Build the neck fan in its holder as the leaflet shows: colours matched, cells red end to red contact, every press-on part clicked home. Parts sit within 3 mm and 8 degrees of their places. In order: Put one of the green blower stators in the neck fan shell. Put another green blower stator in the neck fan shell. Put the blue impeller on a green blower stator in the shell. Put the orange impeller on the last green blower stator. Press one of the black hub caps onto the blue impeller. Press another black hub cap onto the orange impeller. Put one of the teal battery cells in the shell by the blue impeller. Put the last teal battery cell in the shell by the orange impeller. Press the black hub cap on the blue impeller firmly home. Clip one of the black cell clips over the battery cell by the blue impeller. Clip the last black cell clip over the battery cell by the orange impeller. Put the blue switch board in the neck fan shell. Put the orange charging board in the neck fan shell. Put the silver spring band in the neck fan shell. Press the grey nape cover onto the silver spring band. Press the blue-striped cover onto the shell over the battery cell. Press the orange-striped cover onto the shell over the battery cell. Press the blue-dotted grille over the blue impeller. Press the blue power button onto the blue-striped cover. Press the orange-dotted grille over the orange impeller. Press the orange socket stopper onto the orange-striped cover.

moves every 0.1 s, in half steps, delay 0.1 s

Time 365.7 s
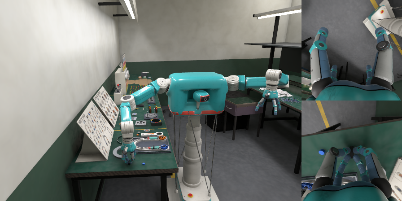C517 R466667511500600500436500577014t500487623i513500623m500514623r487500623e459599583 L682607554501600501400501495126t500573623i573500623m500427623r427500623e727575605

R522412522500498500500
R542432540500494500500
R561460556500492500500
R572486567502490500500
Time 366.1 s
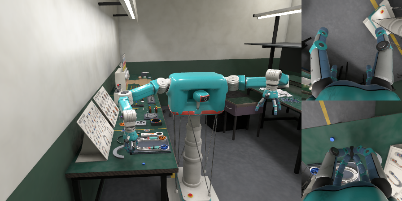C517 R473651516500600499434501575014t500487623i513500623m500514623r487500623e454592589 L682607554501600501400501495126t500573623i573500623m500427623r427500623e727575605

R578498572502490500500
R578498572502490500500
R576498572502490500500
R574500569502490500500
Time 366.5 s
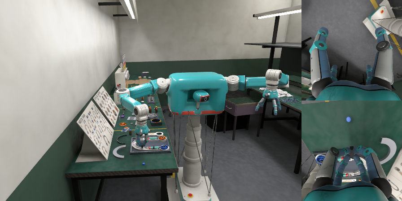C517 R489650531499600500429500570014t500487623i513500623m500514623r487500623e450591593 L682607554501600501400501495126t500573623i573500623m500427623r427500623e727575605

R561500556500492500500
R544498540500494498500
R526498525
R513498513502498500500
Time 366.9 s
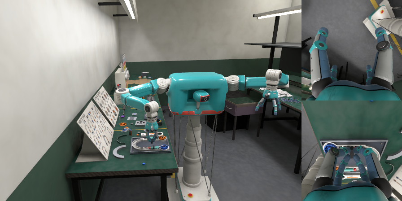C517 R502650542500600500425500566014t500487623i513500623m500514623r487500623e450592594 L682607554501600501400501495126t500573623i573500623m500427623r427500623e727575605

R506498505
hold
hold
hold
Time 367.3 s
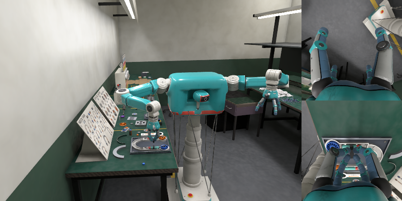C517 R502650542499600500425499566014t500487623i513500623m500514623r487500623e451592593 L682607554501600501400501495126t500573623i573500623m500427623r427500623e727575605

B495500500
B484500500
B471500500
R499494510 B459500500
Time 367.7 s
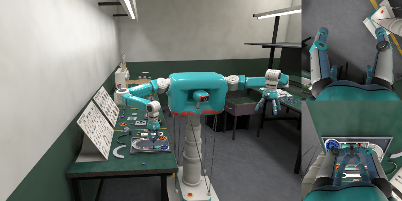C517 R502651549499600501425499566014t500487623i513500623m500514623r487500623e450592600 L682607560501600501400501495126t500573623i573500623m500427623r427500623e727575612

B449500499
B445500499
Ri491499495m500492496r507499497 B446500499
B453500499
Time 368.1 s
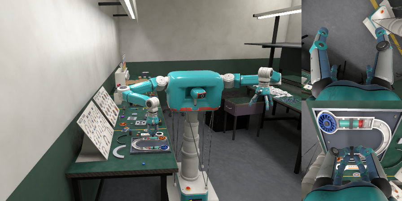C517 R501650569499600500425499566014t500487623i513500623m500514623r487500623e449592622 L681607580501600501400501495126t500573623i573500623m500427623r427500623e726575634

B464500499
B479500499
hold
hold
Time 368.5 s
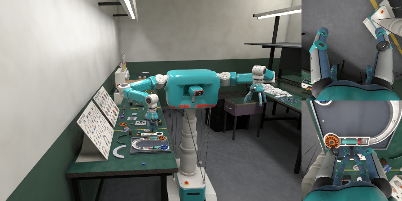C517 R500650582499600500425499566013t500487623i513500623m500514623r487500623e448592632 L680607593501600500400501495126t500573623i573500623m500427623r427500623e725575644

hold
Ri491499496r508499496
Ri491499496r508499496
Ri492499496r508499496
